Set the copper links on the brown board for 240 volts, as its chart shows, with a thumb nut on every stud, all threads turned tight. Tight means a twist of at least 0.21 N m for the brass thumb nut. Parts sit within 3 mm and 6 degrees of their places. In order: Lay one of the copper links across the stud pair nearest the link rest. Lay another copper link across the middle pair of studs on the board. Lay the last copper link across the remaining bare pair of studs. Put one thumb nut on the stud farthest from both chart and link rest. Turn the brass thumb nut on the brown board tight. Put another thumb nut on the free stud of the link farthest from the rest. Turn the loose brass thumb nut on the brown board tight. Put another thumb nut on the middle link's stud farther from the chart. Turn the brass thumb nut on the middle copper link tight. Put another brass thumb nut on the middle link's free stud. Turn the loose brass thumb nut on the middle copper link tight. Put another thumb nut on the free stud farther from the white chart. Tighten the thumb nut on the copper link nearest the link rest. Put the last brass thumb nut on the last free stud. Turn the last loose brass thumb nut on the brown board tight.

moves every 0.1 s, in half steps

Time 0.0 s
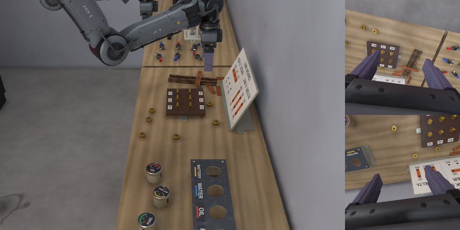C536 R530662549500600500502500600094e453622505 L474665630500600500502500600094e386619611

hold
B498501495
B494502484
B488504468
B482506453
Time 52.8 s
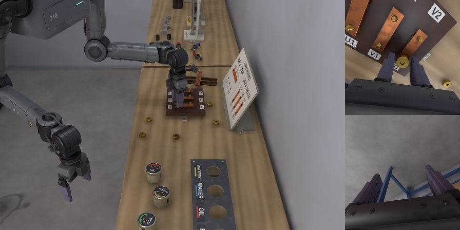C536 R419738472500600500543500590094e348667526 L505732589500600500540500408035e421675611

L500500500500384500500
L500500500500382500500
L500500500502382500500
L500500500502382500500
L500498502500384500500
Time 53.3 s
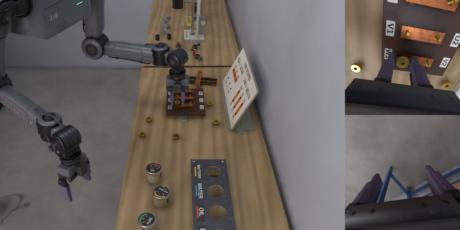C536 R419738472500600500543500590094e348667526 L505732589500600500600500508035e419675617

L500500500500384500500
L500502500500382500500
L500500500500382500500
L500500500500384500500
L500500500500384500500
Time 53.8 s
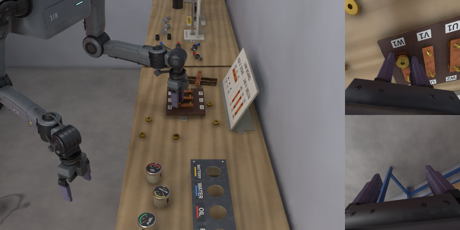C536 R419738472500600500543500590094e348667526 L504732589500600500537500593035e420675620

L500500500500382500500
L500500500500382500500
L500500500500382500500
L500500500500382500500
L502500500500384500500
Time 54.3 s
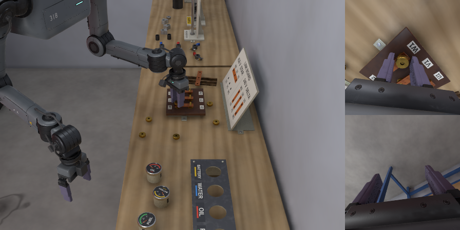C536 R419738472500600500543500590094e348667526 L504732589500600500441500581035e424675623

L500500500500384500500
L500500500500382500500
L500500500500382500500
L500500500500382502500
L500500500500382502500e522500506
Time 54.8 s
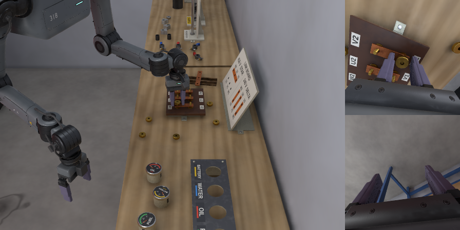C536 R419738472500600500543500590094e348667526 L504732589500600500402500482035e431675624

L500500502500382500500e507500503
L498500500500384500500e500500500
L500500498500392500500e500500500
L502500500500408500465e500500500
L500500500500446500500
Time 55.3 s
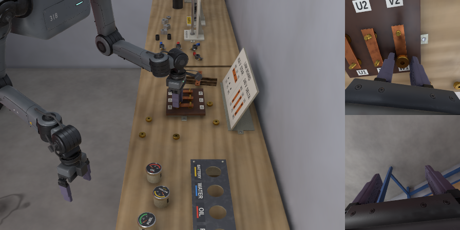C536 R419738472500600500543500590094e348668526 L504732589500600500467500405035e432675624

L500500500500482500500
hold
L500500500500500500500
hold
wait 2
L500500500500546500500
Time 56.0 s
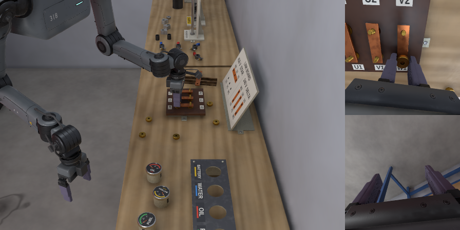C536 R419738472500600500543500590094e348668526 L504732589500600500483500401027e432675624

L500500500500592500500
L500500500500610500500
L500500500500616500500
L500500500500616500500
L500500500500616500500
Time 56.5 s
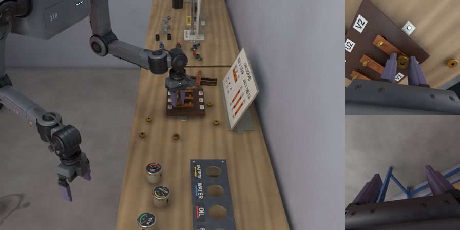C536 R418738472500600500543500590094e348668526 L504732589500600500413500452027e426675623

L500500500500616500500
L500500500500616500500
L500500500500616500500
L500500500500616500500
L500500500500616500500
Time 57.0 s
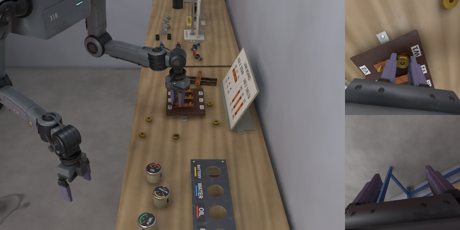C536 R419738472500600500543500590094e348668526 L505733589500600500424500565027e421675621

L500500500500616500500
L500500500500616500500
L500500500500616500500
L500500500500616500500
L500500500500616500500
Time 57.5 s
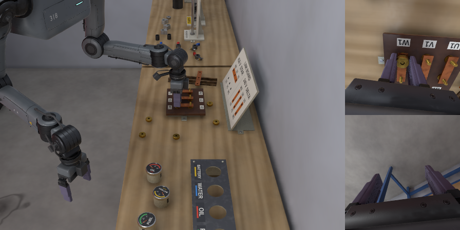C536 R419738472500600500543500590094e348668526 L505733589500600500524500597027e419675618

L500500500500616500500
L500500500500618500500
L500500500500616500500
L500500500500616500500
L500500500500616500500
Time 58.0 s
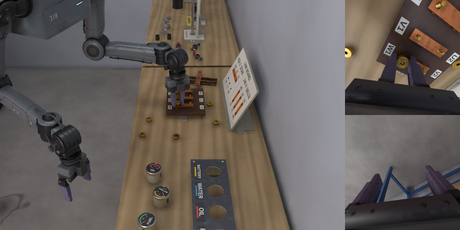C536 R419738472500600500543500590094e348668526 L505733589500600500598500521027e420675613

L500500500500616500500
L500500500500616500500e523500473
L500500500500618500500
L500500500500618500500
L500500500500616500500e512498489
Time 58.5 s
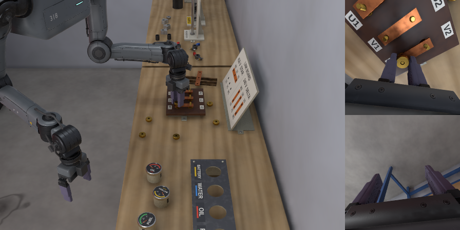C536 R419738472500600500543500590094e348667526 L504733589500600500562500422027e426675607

L500500500500616500500e502500500
L500500500500614500500e500500500
L500498500500602500500e500500500
L500500500500586500500
L502500500500564500500e500500500
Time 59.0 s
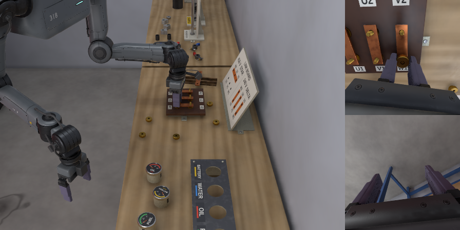C536 R418738472500600500543500590094e348667526 L504733589500600500470500405027e427675606

L502500500500542500500
L500500500500522500500
L500500500500510500500
hold
hold
L500500500500502500510
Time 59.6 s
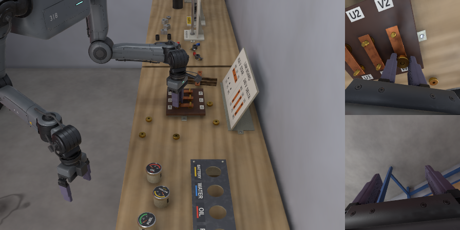C536 R419738472500600500543500590094e348667526 L505733589500600500452500412027e426675606

L500500500500502500508
hold
hold
hold
hold
L500496500500484500500
